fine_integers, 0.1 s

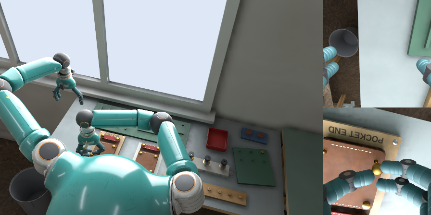R 306 205 52, 0 -1 -100, -26 97 0, 4, tips 0 -12 130, 12 12 132, -12 6 129. L 527 405 131, 0 1 -100, -1 -100 -1, 106, tips 0 62 145, 12 -61 147, -12 -61 147. Base. Camera -392 -209 1158, 69 12 -71, 23 -97 7
30602,20537,5232,4076,-31118,85,395,0,-1187,12983,1152,1220,13153,-1152,616,12905,52708,40494,13070,-31309,150,-72,10558,0,6207,14501,1151,-6068,14661,-1152,-6054,14659,0,0,0

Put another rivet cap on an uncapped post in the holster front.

30598,20500,4510,4079,-31120,14,0,0,-919,12802,1151,733,12911,-1152,591,12888,52687,40503,13036,-31310,149,-64,10622,0,6197,14506,1151,-6104,14654,-1151,-6090,14652,-1,-4,0
